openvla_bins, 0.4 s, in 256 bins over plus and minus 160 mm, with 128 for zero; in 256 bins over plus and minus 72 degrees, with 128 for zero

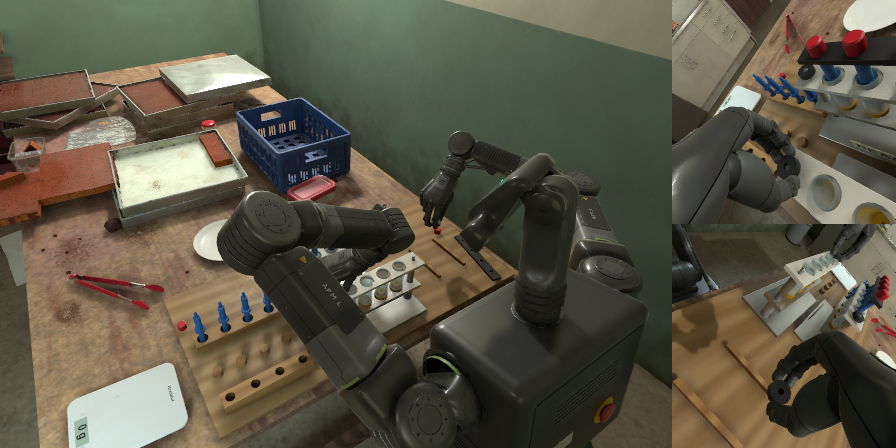R 287 -8 1231, -2 79 61, -66 45 -61, 21, tips 15 28 124, 24 63 126, 6 64 126, -10 42 56, -22 42 51. L -5 150 960, -5 78 62, 100 6 0, 20, tips 15 -31 124, 24 -65 125, 6 -65 125, -10 -43 56, -22 -42 51. Base. Camera 886, 1 -78 -62

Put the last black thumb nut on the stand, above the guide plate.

110 136 89 128 104 110 16 127 125 129 128 129 128 128 129 128 128 128 128 128 128 128 128 128 128 128 128 128 14 128 129 128 128 128 128 128 128 128 128 128 128 128 128 128 128 128 128
